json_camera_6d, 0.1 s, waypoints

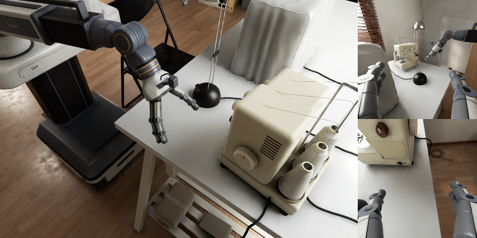R -1 6 648, 47 81 36, -63 59 -51, 126, tips 0 -75 146, 12 74 147, -12 74 147. L 94 -436 863, 5 80 -60, -99 10 5, 126, tips 0 75 145, 12 -74 147, -12 -74 147. Camera 605, 0 -65 -76
{"right": {"position": [-0.001, 0.006, 0.648], "rotation": [0.625, -0.014, -0.781, -0.627, 0.587, -0.512], "gripper": 0.126, "thumb": [0.000, -0.075, 0.146], "index": [0.012, 0.074, 0.147], "middle": [-0.012, 0.074, 0.147]}, "left": {"position": [0.094, -0.436, 0.863], "rotation": [-0.103, -0.592, -0.799, -0.993, 0.104, 0.050], "gripper": 0.126, "thumb": [0.000, 0.075, 0.145], "index": [0.012, -0.074, 0.147], "middle": [-0.012, -0.074, 0.147]}}

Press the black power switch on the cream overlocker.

{"right": {"position": [0.039, 0.037, 0.660], "rotation": [0.657, -0.112, -0.746, -0.573, 0.569, -0.590], "gripper": 0.126, "thumb": [0.000, -0.075, 0.146], "index": [0.012, 0.074, 0.147], "middle": [-0.012, 0.074, 0.147]}, "left": {"position": [0.094, -0.436, 0.863], "rotation": [-0.104, -0.593, -0.799, -0.993, 0.105, 0.051], "gripper": 0.126, "thumb": [0.000, 0.075, 0.145], "index": [0.012, -0.074, 0.147], "middle": [-0.012, -0.074, 0.147]}}
